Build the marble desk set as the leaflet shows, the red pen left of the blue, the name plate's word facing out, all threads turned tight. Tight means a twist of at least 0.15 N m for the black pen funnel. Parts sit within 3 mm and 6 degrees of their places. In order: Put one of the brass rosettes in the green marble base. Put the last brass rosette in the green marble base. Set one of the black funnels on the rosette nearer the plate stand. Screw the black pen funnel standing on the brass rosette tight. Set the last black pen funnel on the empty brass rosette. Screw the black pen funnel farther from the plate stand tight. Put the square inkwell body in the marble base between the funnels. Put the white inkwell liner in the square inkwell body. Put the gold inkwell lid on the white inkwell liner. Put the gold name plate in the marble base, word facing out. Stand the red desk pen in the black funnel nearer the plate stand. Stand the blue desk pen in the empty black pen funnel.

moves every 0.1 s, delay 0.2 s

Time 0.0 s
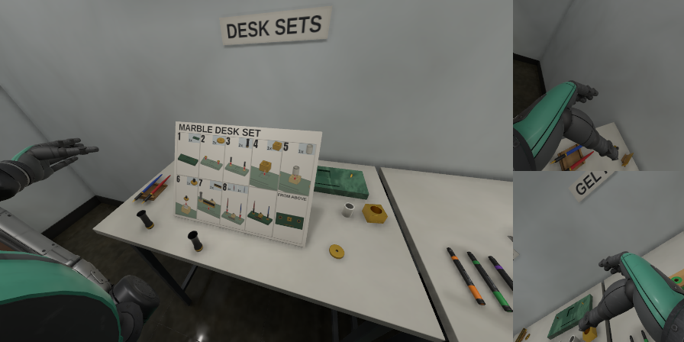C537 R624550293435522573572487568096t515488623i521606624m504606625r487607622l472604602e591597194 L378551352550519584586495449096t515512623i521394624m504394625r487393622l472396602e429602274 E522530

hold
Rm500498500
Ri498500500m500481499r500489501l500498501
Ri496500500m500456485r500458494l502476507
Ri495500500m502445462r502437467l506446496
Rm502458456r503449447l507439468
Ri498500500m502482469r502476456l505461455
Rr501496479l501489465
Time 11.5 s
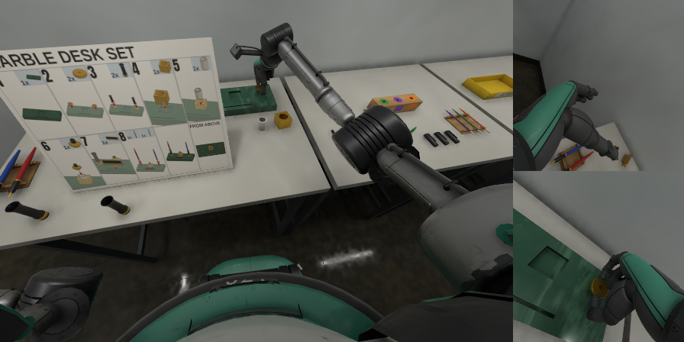C558 R504594399500600500480500598019t517523607i517569608m506545565r490541558l478541553e551558301 L333544285505519598600495496096t515512623i521394624m504394625r487393622l472396602e415594240 E494550

R500503500
R499506499
R499506499
R500505499
R500503499
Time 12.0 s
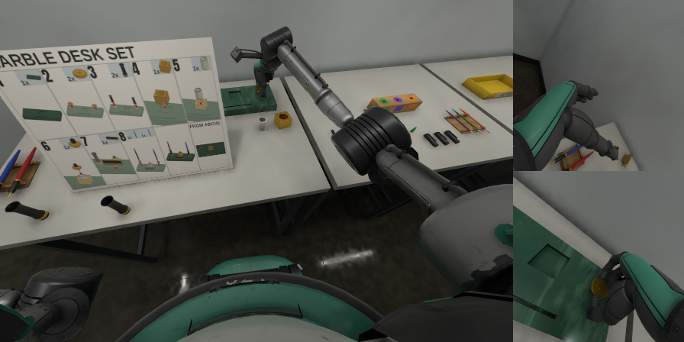C558 R504596399500600500480500598019t517523607i517569607m506545565r490541558l478541553e551558301 L333544285505519598600495496096t515512623i521394624m504394625r487393622l472396602e415594240 E494550

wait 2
Rt500502499i500497499r500501499
Rt500501500i500499500r500501500
Rt500499500i500501500r500499500
Rt500498500i500501500r500499500
Rt500497500i500502500
Rt500497500i500503500
Rt499496500i499506500m500500501r500500501l500500501
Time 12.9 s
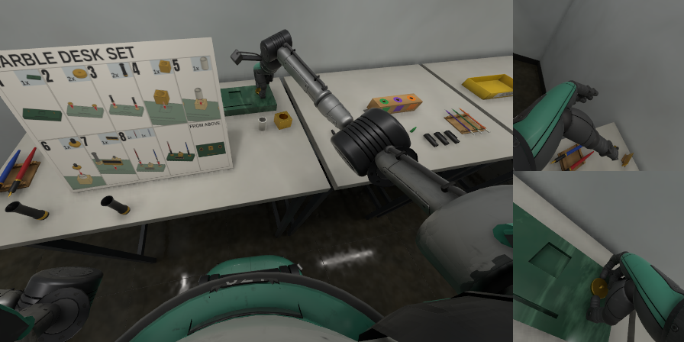C558 R504597398500600500480500598021t517522607i517570607m506545565r490541558l478541553e551559301 L333544285505519598600495496096t515512623i521394624m504394625r487393622l472396602e415594240 E494550

Ri499506500m500499505r500500504l500500503
Ri499505501m500500506r500499504
Ri499504501m500500506r500498503l501498505
R500498500m500499505r500499503l501498503
R500489500t500501500m500499503l501499503
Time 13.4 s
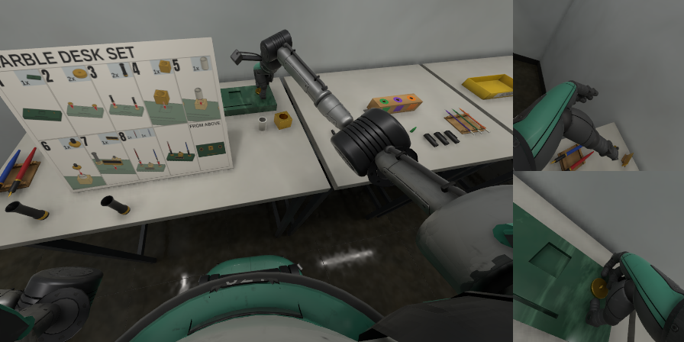C558 R504597398500600500480500598027t516518607i516576607m506544570r490540561l478541555e551559301 L333544285505519598600495496096t515512623i521394624m504394625r487393622l472396602e415594240 E494550

R500479500i500501500r500500502
R500474500i500498500r500500502
R500475500l500500501
R500484500i500498500r500501501
Rm500500501r500501501
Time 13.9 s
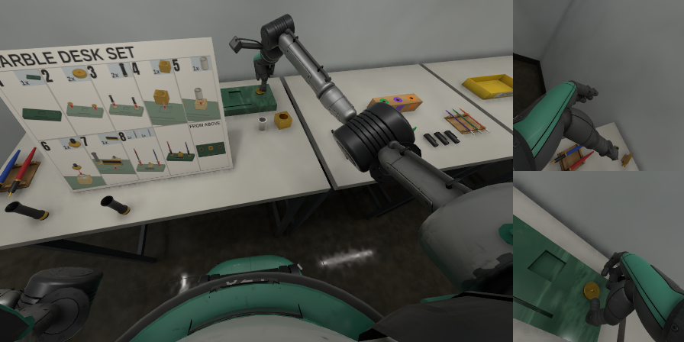C558 R504589398500600500480500598027t516518607i516577608m506543574r490539565l479539559e551557302 L333544285505519598600495496096t515512623i521394624m504394625r487393622l472396602e415594240 E494550

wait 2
Lm500501500
Li498500500m500515500r500508501l500502501
Li496500500m500547485r500538496l502520507
Li495500500m501555465r502563471l505552498
Lm502542453r502554450l507562471
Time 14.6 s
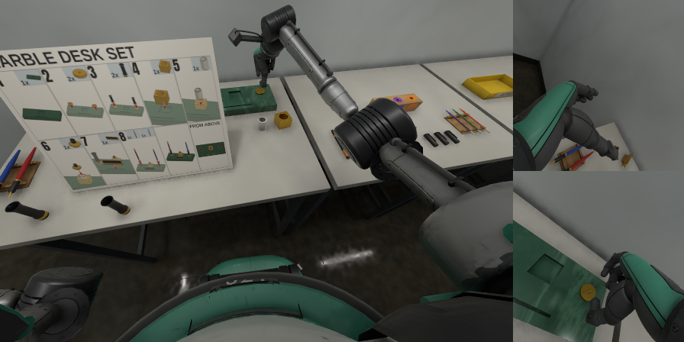C558 R504586398500600500480500598026t516519607i516576608m506543575r490540566l478539560e551555302 L333544285505519598600495496096t515512623i521394624m504398625r487395622l472396603e415594240 E494550

Li498500500m502518464r502527451l505541452
Lr501505473l502514462
Ll500500482
Lr501500498
R500494500 L500493500r500500498l501499497
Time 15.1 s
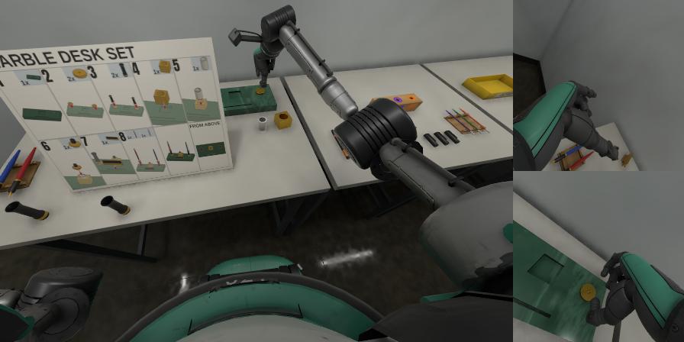C558 R504586398500600500480500598026t516519607i516576608m506543575r490540566l478539560e551555302 L333544285505519598600495496072t515512623i516395624m506456576r490460569l478462565e415594240 E494550

R500483500 L500480500
R500473500 L500466499
R500467500 L500456499
R500468500 L500451499
R501475500 L500452499
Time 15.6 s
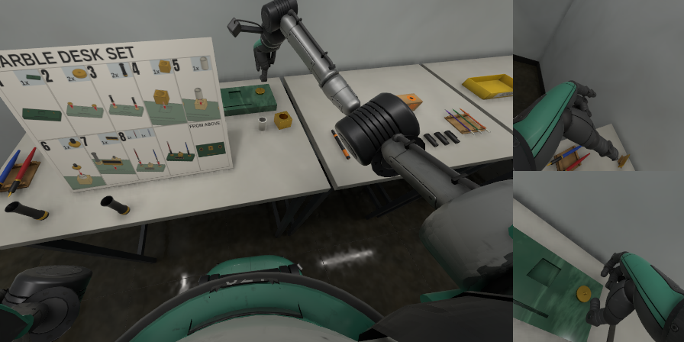C558 R504580398500600500480500598026t516519607i516576608m506543575r490540566l478539560e551552303 L333536285505519598600495496072t515512623i516395624m506457575r490460566l479461559e410591241 E494550

R501485500 L500459500
R500493500 L501470500
L501482500
L500492500
hold
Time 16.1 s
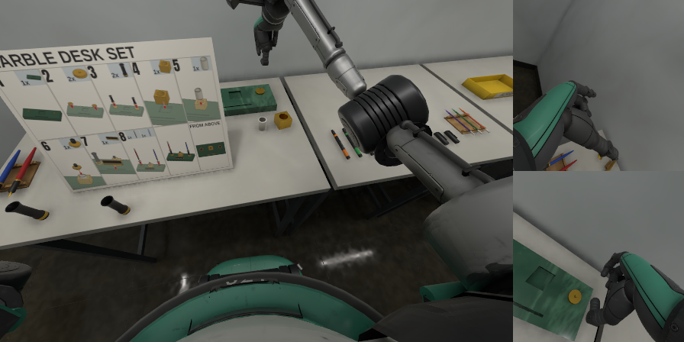C558 R504569398500600500480500598026t516519607i516576608m506543575r490540566l478539560e550547305 L333513285506519598600495495072t515512623i516395624m506457575r490460566l479461559e394579242 E494550

hold
B499501499
B497503497
B493505493
B489508489
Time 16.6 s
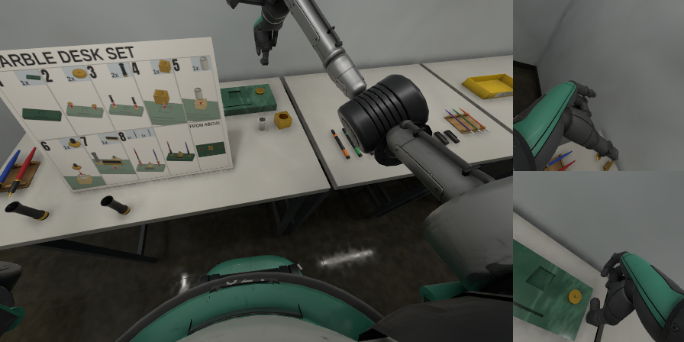C558 R504569398500600500480500598026t516519607i516576608m506543575r490540566l478539560e550547305 L333511285506519598600495495072t515512623i516395624m506457575r490460566l479461559e393578241 E494550

B485511485
B481514482
B478517479
B475520475
B472522472
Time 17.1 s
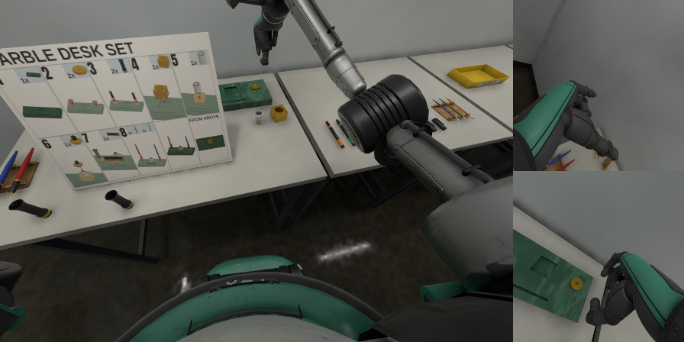C558 R504569398500600500480500598026t516519607i516576608m506543575r490540566l478539560e550547306 L333511285505519598600495495072t515512623i516395624m506457575r490460566l479461559e393578242 E494550

B469524469
B466526467
B464529464
B462531462
B460532460
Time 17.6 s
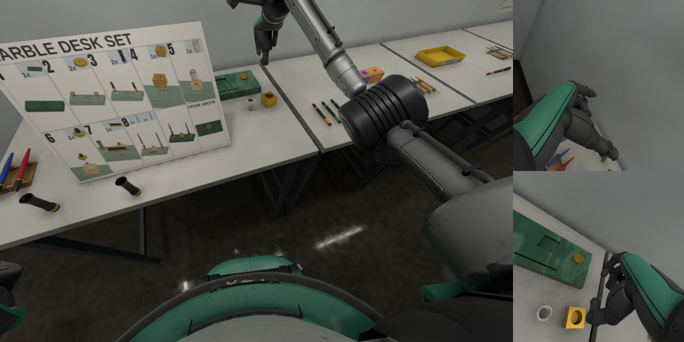C558 R504569398500600500480500598026t516519607i516576608m506543575r490540566l478539560e550547307 L333511285505519598600495495072t515512623i516395624m506457575r490460566l479461559e394578242 E494550

B459533459
B457534457
B456535456
B455536455
B455537455
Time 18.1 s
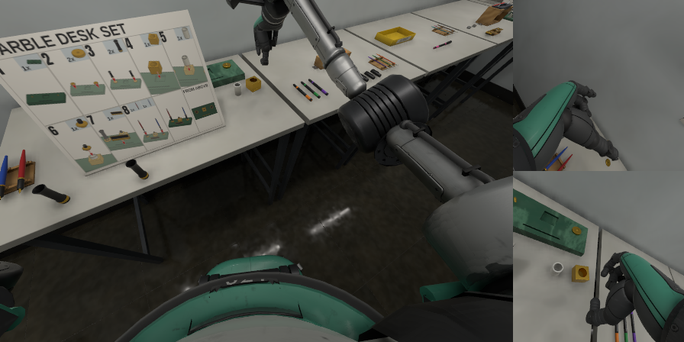C558 R504569398500600500480500598026t516519607i516576608m506543575r490540566l478539560e550547308 L333511285505519598600495495072t515512623i516395624m506457575r490460566l479461559e394578242 E494550

B455537455
B455536455
R500500500 B456535455
B457535456
B458534457
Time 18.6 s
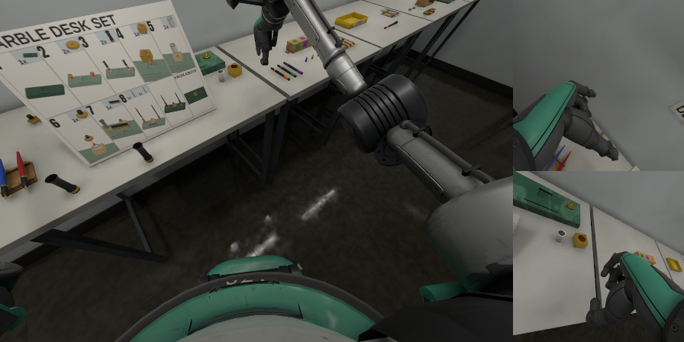C558 R504569399500600500480500598026t516519607i516576608m506543575r490540566l478539560e550547308 L333511285505519598600495495072t515512623i516395624m506457575r490460566l479461559e394578243 E494550

B458533459
B460532461
B462530462
B465528464
B467526467
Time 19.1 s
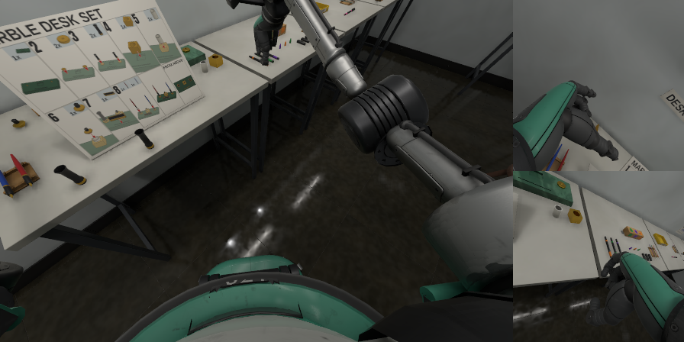C558 R504569399500600500480500598026t516519607i516576608m506543575r490540566l478539560e550547308 L333511285505519598600495495072t515512623i516395624m506457575r490460566l479461559e394578243 E494550

B470524470
B473521473
B476519476
B479516479
B482513483
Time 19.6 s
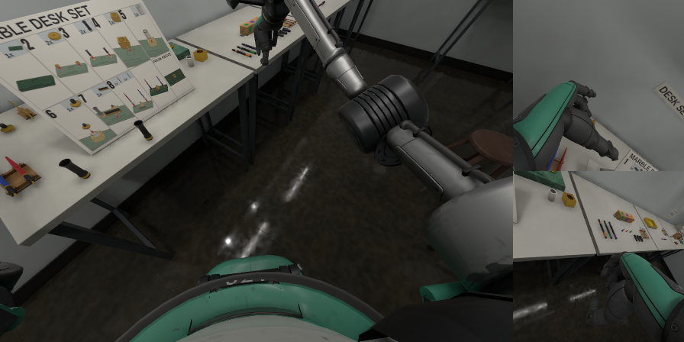C558 R504569398500600500480500598026t516519607i516576608m506543575r490540566l478539560e550547307 L333511285506519598600495495072t515512623i516395624m506457575r490460566l479461559e394578243 E494550

B486511487
B490508490
B493505493
hold
B499504497
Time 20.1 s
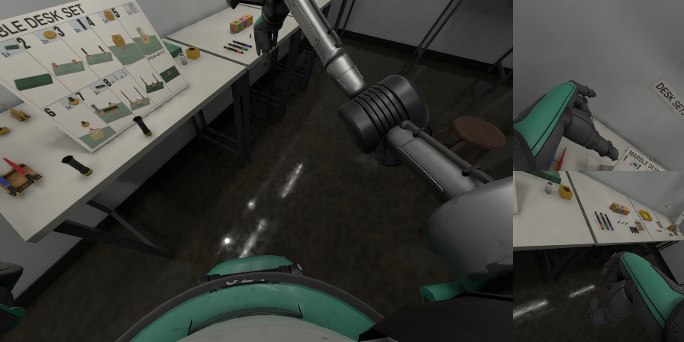C558 R504569399500600500480500598026t516519607i516576608m506543575r490540566l478539560e550547305 L333511285506519598600495495072t515512623i516395624m506457575r490460566l479461559e393578242 E494550

B498509492
B496517484
B494524478
B493531473
B492537468
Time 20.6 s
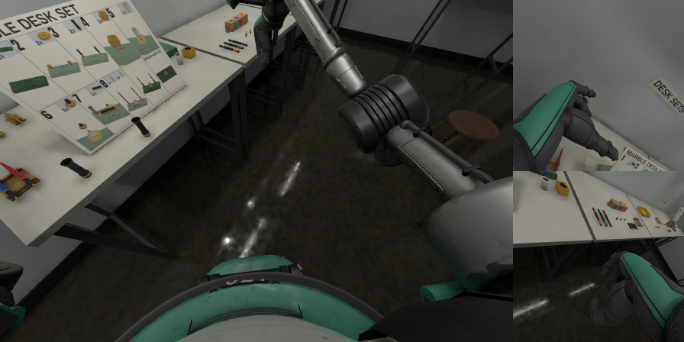C558 R504569398500600500480500598026t516519607i516576608m506543575r490540566l478539560e550547305 L333511285505519598600495495072t515512623i516395624m506457575r490460566l479461559e393578241 E494550

B491541463
B490545459
B490548457
B490550455
B489550455
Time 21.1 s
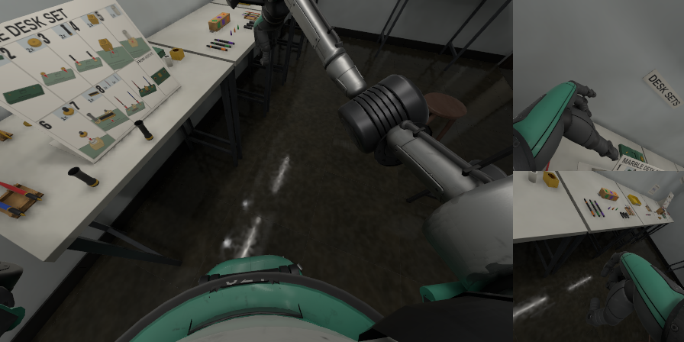C558 R504569398500600500480500598026t516519607i516576608m506543575r490540566l478539560e551547306 L333511285505519598600495495072t515512623i516395624m506457575r490460566l479461559e395578241 E494550

B489549455
B490547457
L501499500 B491545460
B491541463
B492536467
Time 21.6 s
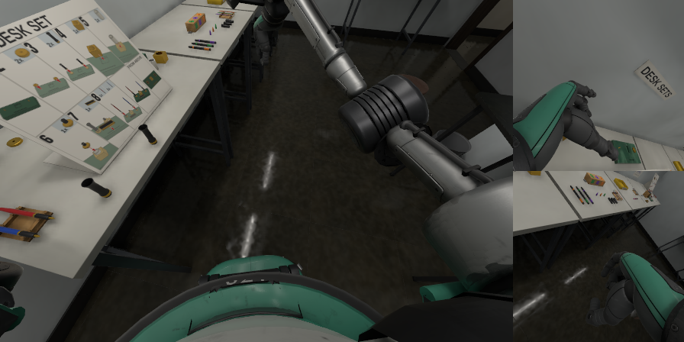C558 R504569398500600500480500598026t516519607i516576608m506543575r490540566l478539560e551547306 L333511285506519598600495495072t515512623i516395624m506457575r490460566l479461559e395578241 E494550

B493530472
B495524478
B496517485
B497510492
hold
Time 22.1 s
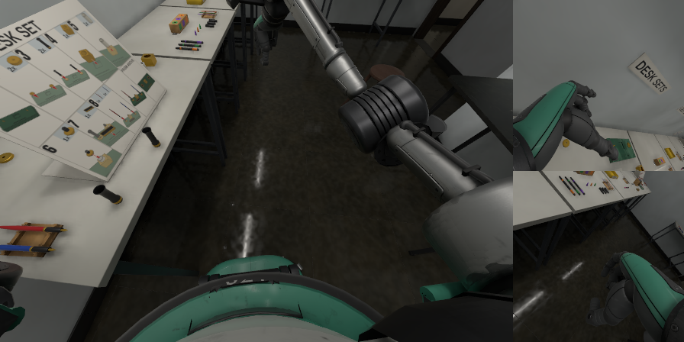C558 R504569398500600500480500598026t516519607i516576608m506543575r490540566l478539560e551547305 L333511285506519598600495495072t515512623i516395624m506457575r490460566l479461559e394578242 E494550

hold
hold
hold
hold
hold
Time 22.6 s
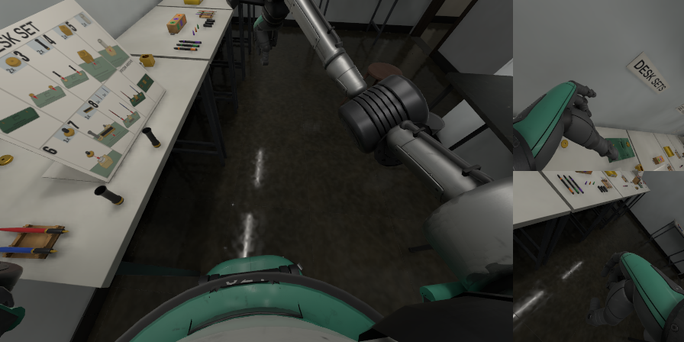C558 R504569398500600500480500598026t516519607i516576608m506543575r490540566l478539560e549547304 L333511285505519598600495495072t515512623i516395624m506457575r490460566l479461559e392578242 E494550

hold
hold
E501500
E514493
E541478
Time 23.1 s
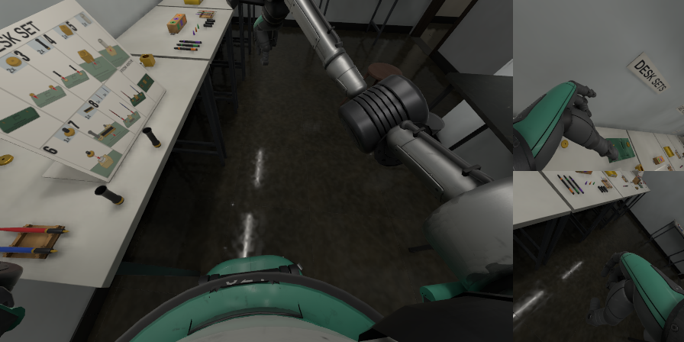C558 R504569398500600500480500598026t516519607i516576608m506543575r490540566l478539560e550547305 L333511285506519598600495495072t515512623i516395624m506457575r490460566l479461559e393578242 E494550

E575459
E604443
E618435
E614437
E591449
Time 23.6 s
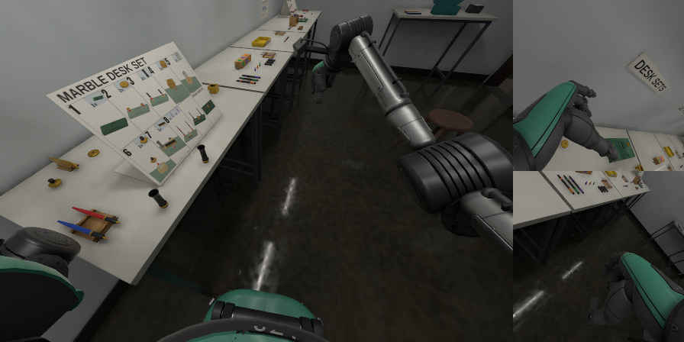C548 R558572386500600500512500599026t516519607i516576608m506543575r490540566l478539560e571551282 L359515333536519591593495464072t515512623i516395624m506457575r490460566l479461559e402581272 E512540

E557468
hold
hold
hold
hold
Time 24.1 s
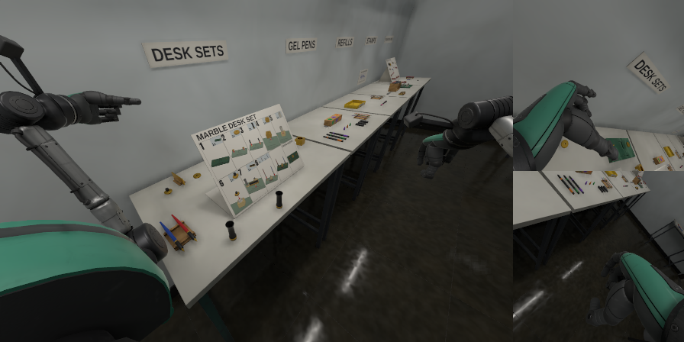C534 R613578350500600500549500587026t516519607i516576608m506543575r490540566l478539560e586556249 L409520376568519571573495431072t515512623i516395624m506457575r490460566l479461559e426587304 E535527

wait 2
L502509506498504506500t500497501i500502501
L504519512496508513500t500492501i500508501
L505526518494511518500t500489501i500511501
L506531521493512521500t500488500i500512500
L507534522492513523500t500490498
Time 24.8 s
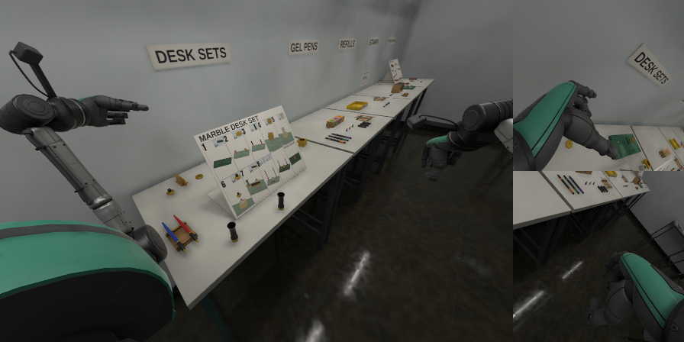C534 R613578349500600500549500587026t516519607i516576608m506543575r490540566l478539560e586556248 L411524379570528565568500427067t515509624i516398625m506457575r490460566l479461559e425587303 E535527

L508535522492514524500t500489492i500508491
L508537522493514523500t500487483i500512483
L509541522493513523500i500510484
L509545522492513523500t500497492i500503493
L509548522492513523500t500499499i500500501
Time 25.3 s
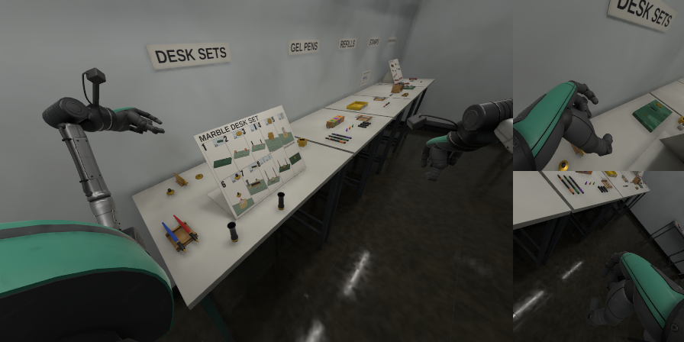C534 R613578349500600500549500587026t516519607i516576608m506543575r490540566l478539560e586556248 L415545390564565541544513411037t516489617i516418617m506457575r490460566l479461559e417584301 E535527

L509551522493513523500t501492498i501507498m500500497r500499498l500500499
L509554521493513523500t500498499i500502499m500500499r500499500l500501500
L509556521493513522500t500493498i501507497m500500498r500499498l500500499
L509555520494512521500t500503499i500497499m500500501r500500501l500500501
L509553519495511520500
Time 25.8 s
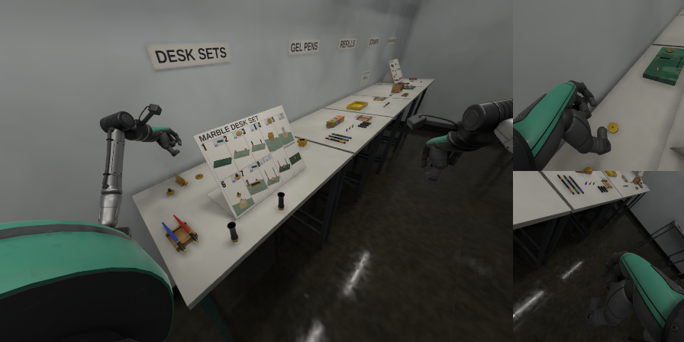C534 R613578349500600500549500587026t516519607i516576608m506543575r490540566l478539560e586556248 L419573402536592516514512402024t516480607i516426608m506457573r490460565l479461559e412579301 E535527

L509548517495510518500t500504500
L507537513496508514500
L505524509498506510500
L503511505
L502503502
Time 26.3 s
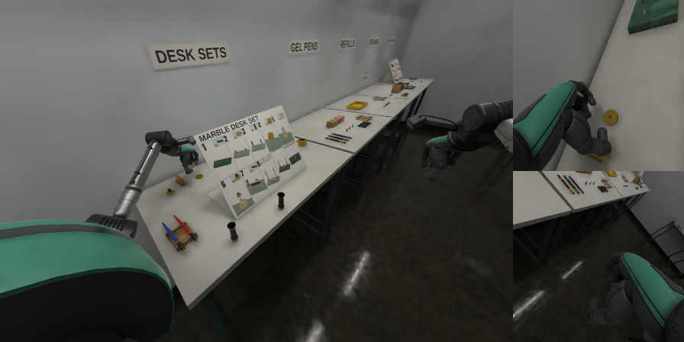C534 R613578349500600500549500587026t516519607i516576608m506543575r490540566l478539560e586556248 L422600411504600501491501400028t516483607i516423607m506457574r490460566l479461560e414575305 E535527

L501500500500500500500
hold
hold
hold
hold
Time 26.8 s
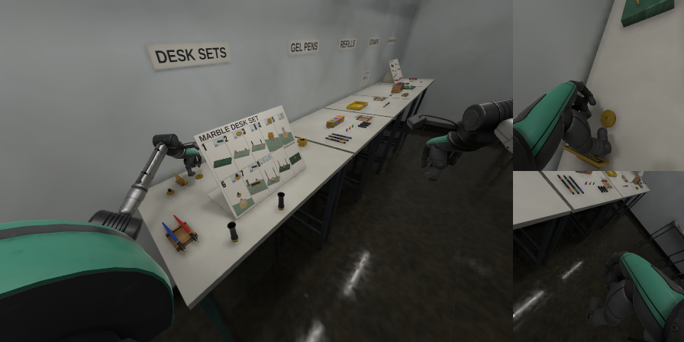C534 R613578349500600500549500587026t516519607i516576608m506543575r490540566l478539560e586556248 L423603412500600500489500401029t516483607i516423607m506457574r490460566l479461560e415575307 E535527

L501507499
L502515499500501500500
L502518499
L501516500500501500500
L501514500
L500512500
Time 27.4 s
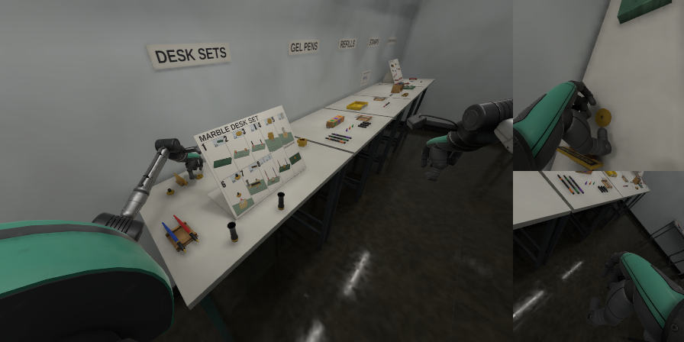C534 R613578349500600500549500587026t516519607i516576608m506543575r490540566l478539560e586556248 L423608412500600500488500401029t516483607i516423607m506457574r490460566l479461560e415577306 E535527

L500507499
hold
hold
hold
Lt500495500i500504501
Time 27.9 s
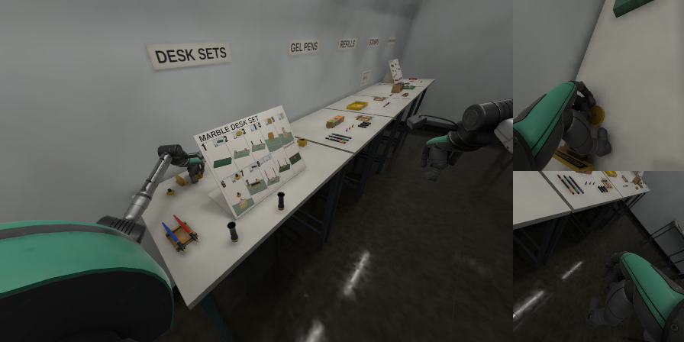C534 R613578349500600500549500587026t516519607i516576608m506543575r490540566l478539560e586556248 L424613412500600500487500401029t516483607i516423607m506457574r490460566l479461560e416578305 E535527

hold
Li501505501
Lt501497499i501505500
Lt501498500i501505500
Li500505500
Lt500501500i499500500
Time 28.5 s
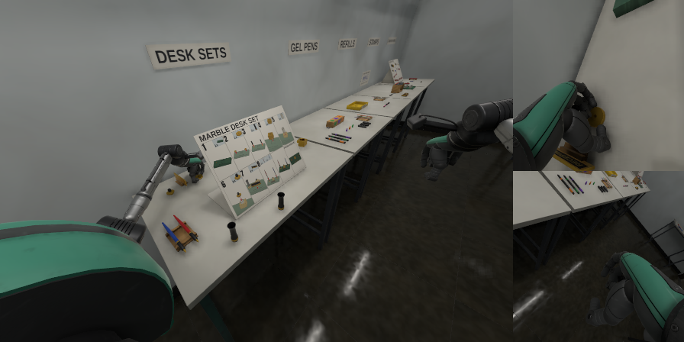C534 R613578349500600500549500587026t516519607i516576608m506543575r490540566l478539560e586556248 L424613412500600500487500401020t516478606i517429607m506457574r490460566l479461560e416578305 E535527

Li500501500l500500499
Lt500499499i501502499m500500497r500500497l501500497
hold
Lt500497499i500504499m500500497r500500497
Lm500500497r500500497l500500498
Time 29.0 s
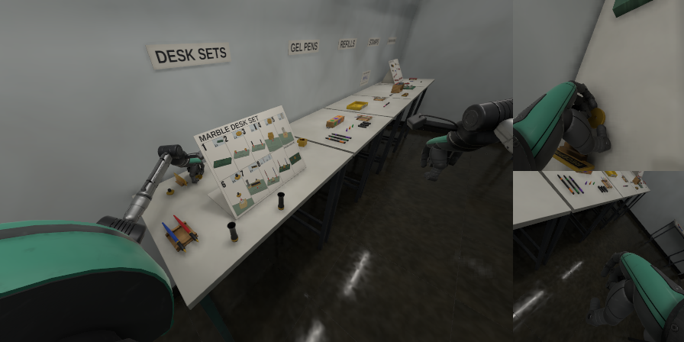C534 R613578349500600500549500587026t516519607i516576608m506543575r490540566l478539560e586556248 L424613412500600500487500401019t517478606i517431607m506457572r490460564l479461558e416578305 E535527

Li500504500m500500497l500500498
Lm500500497r500500497l500500498
Lt500498499m500500497r500500497l501499498
L500498500m500500497
L500492500
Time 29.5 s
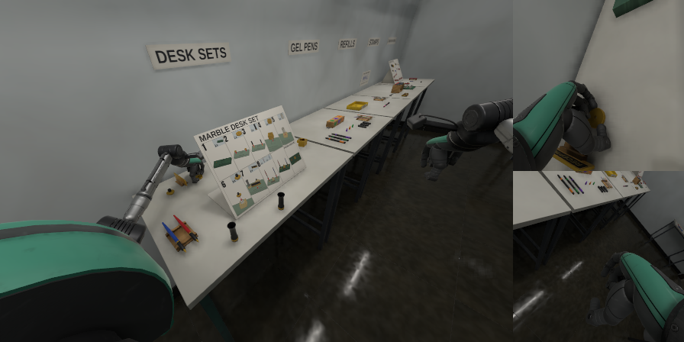C534 R613578349500600500549500587026t516519607i516576608m506543575r490540566l478539560e586556248 L424613412500600500487500401018t517477606i517431607m506457568r490460560l479461555e416578305 E535527

L499483500m500499498r500499499l500499499
L499473500
L500462497500500499500
L499451492499500499500i501505498r499499499l500500499
L498445489497500499500
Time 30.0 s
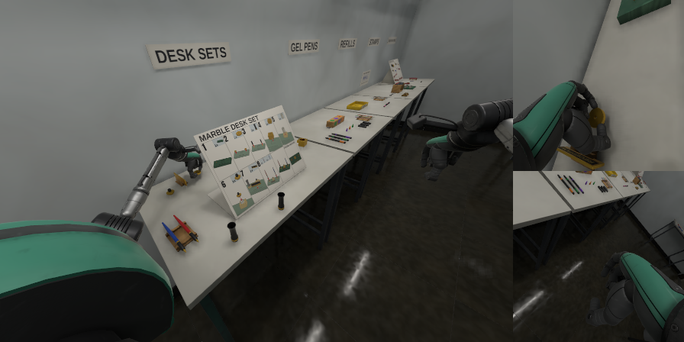C534 R613578349500600500549500587026t516519607i516576608m506543575r490540566l478539560e586556248 L424605411500600500487500401018t517477606i517431608m506456564r490459558l479459553e415576306 E535527

L498442487497501499500
L498441486497501498500
L498441486497500498500
L498441487497500499500
L498441487497501499500
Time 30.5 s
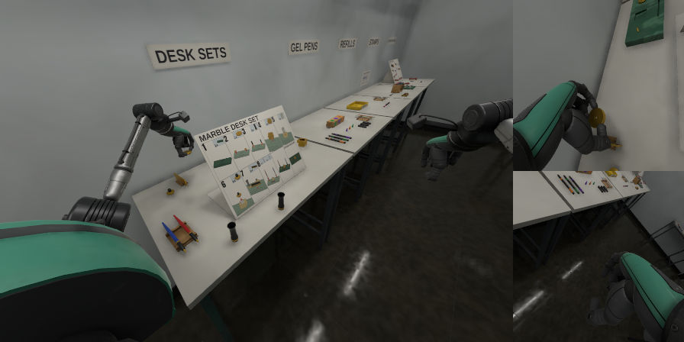C534 R613578349500600500549500587026t516519607i516576608m506543575r490540566l478539560e586556248 L423574405503600496486496401018t517477607i517431608m506456564r490458558l478459552e411566309 E535527

L500441484
L504443480500500500500
L508447477502499501500
L511451476504499502500e492480497
L511460478505499502500e487480493
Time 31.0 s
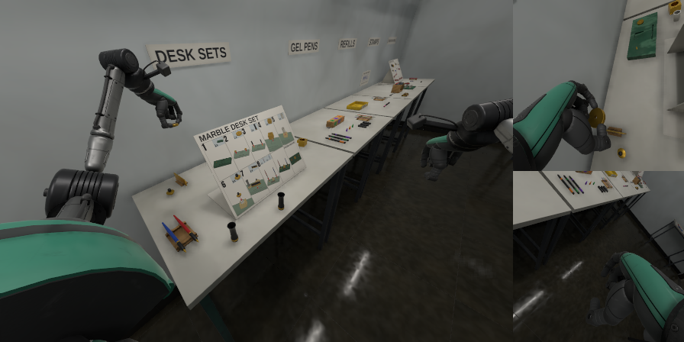C534 R613578349500600500549500587026t516519607i516576608m506543575r490540566l478539560e586556248 L423543396503600494486494401018t517477607i517431608m506456564r490458558l478459552e410551314 E535527

L509472483e489483493
L506484490502500500500
L502493496
hold
hold
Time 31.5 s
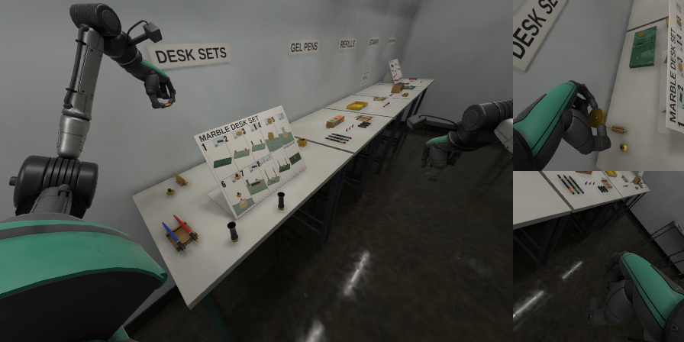C534 R613578349500600500549500587026t516519607i516576608m506543575r490540566l478539560e586556248 L428527387500600500487500401018t517477607i517431608m506456564r490458558l478459552e406542312 E535527

hold
R500497499 L500497499
R500491499e496493501 L500492499e502494501
R500483499e491483501 L499485499e502487500
R499476499e489475500 L498477498e503480500
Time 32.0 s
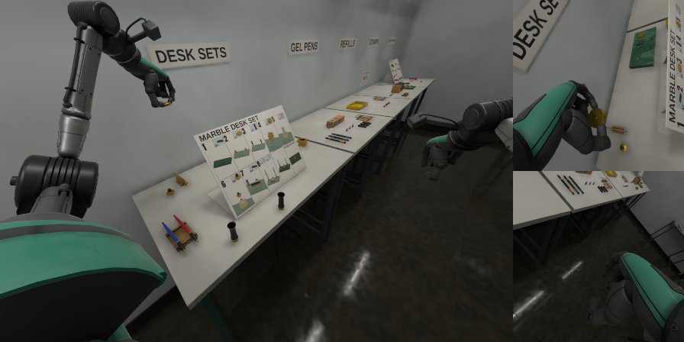C534 R614577349500600500550500587026t516519607i516576608m506543575r490540566l478539560e586556248 L428526387500600500487500401018t517477607i517431608m506456564r490458558l478459552e406542312 E535527

R499473499501500499500e490472501 L499473498501500500500e506478502
R499476499e490472500 L500475499e506478502
R500478500500500500500e491471500 L501477500e504478500
R501481500e492471500 L501480501e502478499
R500479500e492471501 L501479501e503478500
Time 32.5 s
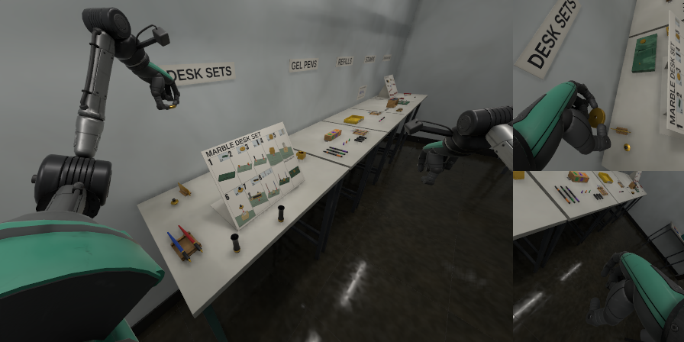C531 R617576353501600501550499587026t516519607i516576608m506543575r490540566l478539560e584556253 L431526391501600501487501401018t517477607i517431608m506456564r490458558l478459552e412545317 E535527

R500480500e492471500 L500479500e502479499
R500480500e492470501 L500479499e502479499
R501480500e492470501 L500479500e503478499
R501481500e492470501 L501480501t499498499r500499500e503478500
R500482500e493470501 L501481501e502479499
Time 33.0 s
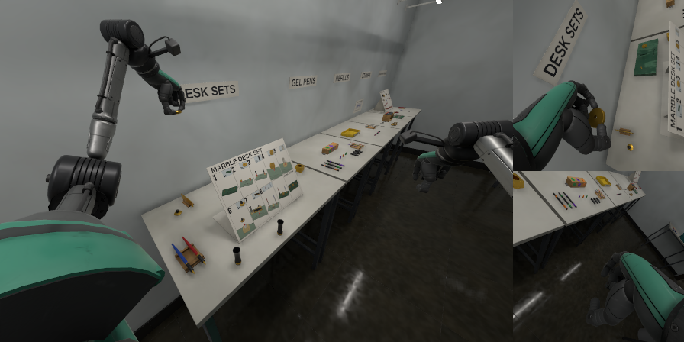C530 R619578356501600501550499587026t516519607i516576608m506543575r490540566l478539560e582552257 L434528395501600501487501401018t517477607i517431608m506456564r490458558l478459552e416546320 E535527

R500485500499500500500e493470500 L501484500e500481498
R500491500e494479501 L501490500e501488499
R500498500e496492501 L500497500
Re498500500 L500500501499500500500
hold
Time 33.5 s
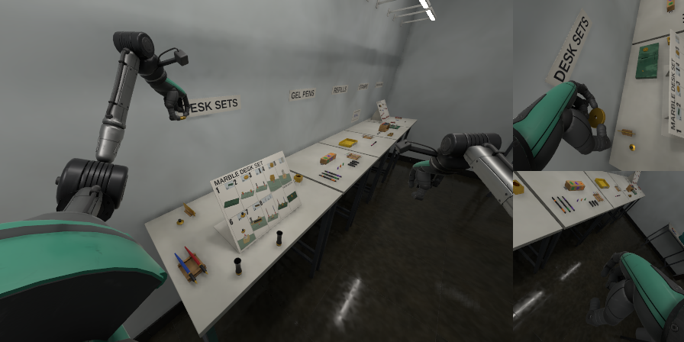C528 R621582359501600500550500587026t516519607i516576608m506543575r490540566l478539560e580548260 L436531398501600501487501401018t517477607i517431608m506456564r490458558l478459552e418547322 E535527

hold
L500499499
hold
B501499500
B503499501
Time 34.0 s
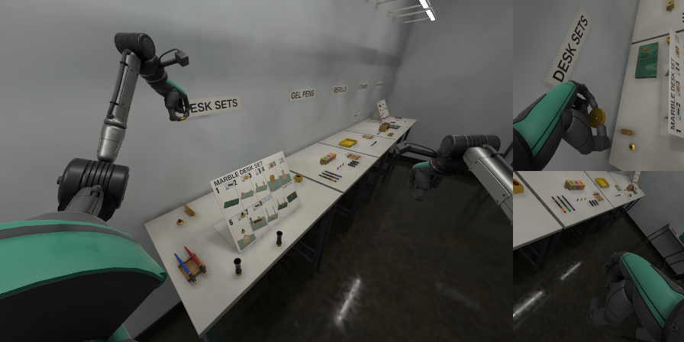C529 R621582359501600500550500587026t516519607i516576608m506543575r490540566l478539560e580548259 L436531398501600500487500401018t517477607i517431608m506456564r490458558l478459552e418547322 E535527

B505498501
B508497502
B510496502
B511496502
B513495503
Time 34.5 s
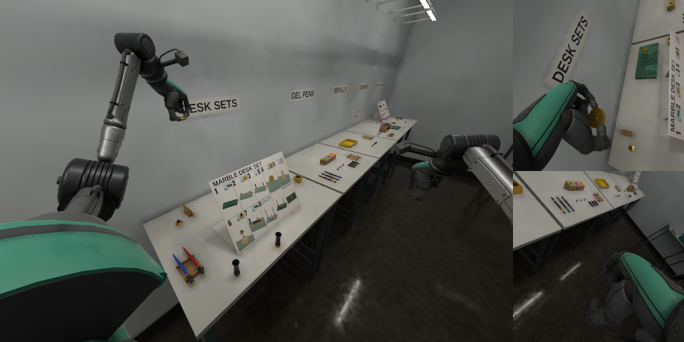C528 R621582359501600500550500587026t516519607i516576608m506543575r490540566l478539560e579548259 L436531398501600500487500401018t517477607i517431608m506456564r490458558l478459552e418547322 E535527

B515494504
B517493504
B518492504
B520491504
B522491505
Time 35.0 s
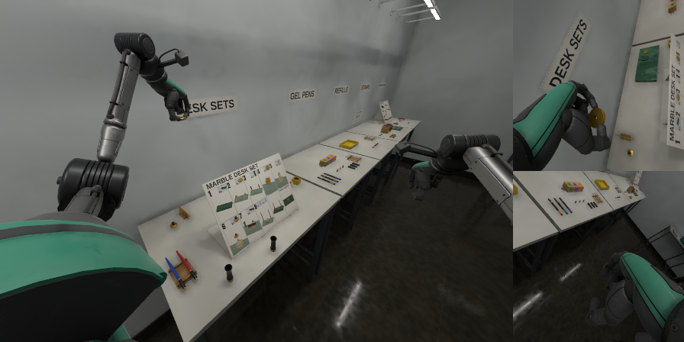C528 R621582359501600500550500587026t516519607i516576608m506543575r490540566l478539560e579548259 L436531398501600500487500401018t517477607i517431608m506456564r490458558l478459552e418547322 E535527

B525491505
B526490505
B527489506
B529488507
B530487507
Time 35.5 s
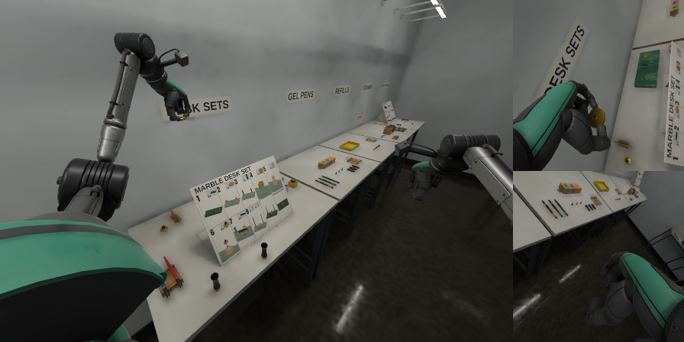C529 R621582359501600500550500587026t516519607i516576608m506543575r490540566l478539560e579547258 L436531398501600500487500401018t517477607i517431608m506456564r490458558l478459552e417547322 E535527

L501499499 B531487507
B533487507
B535486507
B536486507
B536486508
